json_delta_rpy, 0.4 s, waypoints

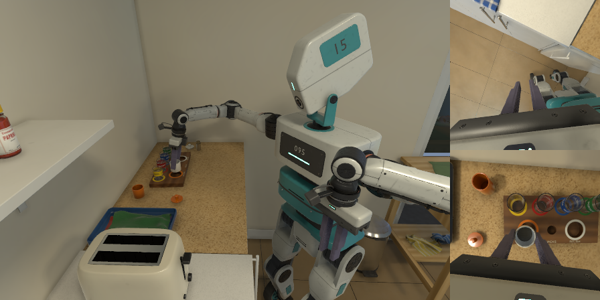R 427 -557 95, 16 -12 -98, -61 -79 0, 54. L 289 269 198, 0 0 -100, -1 -100 0, 24. Base. Camera 741 542 729, -43 -78 -45, -87 49 -3

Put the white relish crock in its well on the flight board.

{"right": {"position": {"x": -72.3, "y": -134.0, "z": -5.1}, "rotation": {"roll": -0.3, "pitch": 0.2, "yaw": -12.1}, "grip": 0.39}, "left": {"position": {"x": 0.0, "y": 0.1, "z": 0.0}}}
